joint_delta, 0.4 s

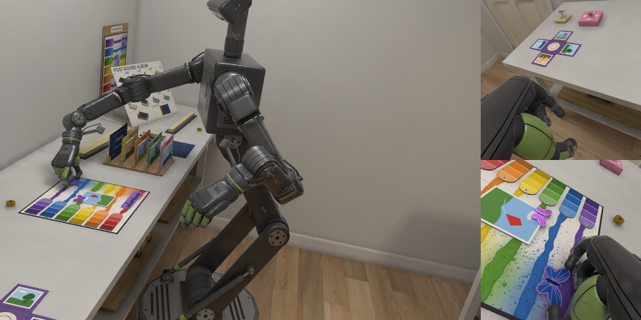R joints 65 10 -89 54 104 -47 -37, 515 50 1, -20 6 -98, 34 94 -1, 33, tips 15 14 109, 16 79 109, 6 45 62, -10 43 56, -22 41 51. L joints -37 27 82 114 76 -89 -4, 170 561 164, 18 -30 -94, -87 -50 -1, 19, tips 15 -24 124, 15 -71 125, 7 -43 74, -10 -40 66, -21 -39 59. Torso joints 459. Base. Camera 340 1553 727, -24 -90 -36, -97 19 16

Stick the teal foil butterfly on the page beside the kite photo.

R493491504481502498486485t501511498i502489497m500500500r500500500l501500500 L500501499499500500500500t500500500i500500500m500500500r500500499l500500500 B500500500
